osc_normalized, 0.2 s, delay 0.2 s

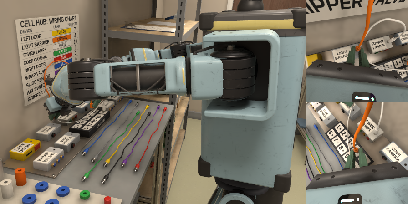R 609 -92 80, 18 62 -77, 96 -28 0, 12. L 667 92 78, 61 -18 -77, -29 -96 0, 12. Base. Camera -64 846 546, 35 -86 -36, -91 -40 6

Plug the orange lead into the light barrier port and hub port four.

[-0.002, -0.001, -0.036, 0.000, 0.000, 0.000, 0.99, 0.003, 0.005, -0.034, 0.000, 0.000, 0.000, 0.99, 0.000, 0.000, 0.000]
